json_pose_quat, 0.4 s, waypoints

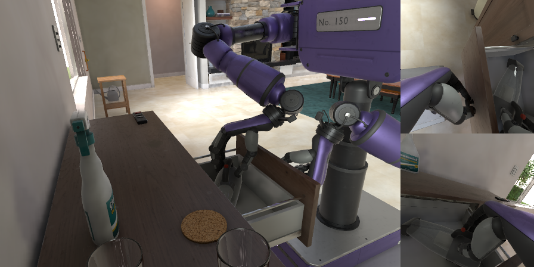R 617 -26 708, 36 9 -93, 75 -62 24, 49, tips 26 44 218, 37 119 220, 7 118 219, -22 116 213, -48 121 191. L 460 52 661, 59 -65 -48, 1 -59 81, 10, tips 26 -56 217, 27 -105 219, 12 -79 109, -18 -75 98, -39 -73 89. Camera 1015 727 1192, -33 -87 -37, -93 37 -5
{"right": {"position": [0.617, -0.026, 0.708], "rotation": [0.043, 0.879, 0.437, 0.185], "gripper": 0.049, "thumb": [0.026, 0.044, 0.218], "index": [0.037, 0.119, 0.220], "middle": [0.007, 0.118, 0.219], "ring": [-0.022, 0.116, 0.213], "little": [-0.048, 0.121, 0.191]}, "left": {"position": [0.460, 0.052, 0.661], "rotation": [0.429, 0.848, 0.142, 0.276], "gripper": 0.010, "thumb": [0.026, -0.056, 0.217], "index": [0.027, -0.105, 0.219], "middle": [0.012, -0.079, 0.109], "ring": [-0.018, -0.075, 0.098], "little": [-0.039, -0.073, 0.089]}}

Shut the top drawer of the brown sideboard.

{"right": {"position": [0.617, -0.026, 0.730], "rotation": [0.043, 0.880, 0.436, 0.184], "gripper": 0.042, "thumb": [0.026, 0.048, 0.217], "index": [0.037, 0.116, 0.219], "middle": [0.007, 0.117, 0.219], "ring": [-0.022, 0.117, 0.213]}, "left": {"position": [0.460, 0.051, 0.661], "rotation": [0.431, 0.847, 0.144, 0.276], "gripper": 0.000, "thumb": [0.030, -0.088, 0.207], "index": [0.033, -0.073, 0.207], "little": [-0.038, -0.073, 0.089]}}
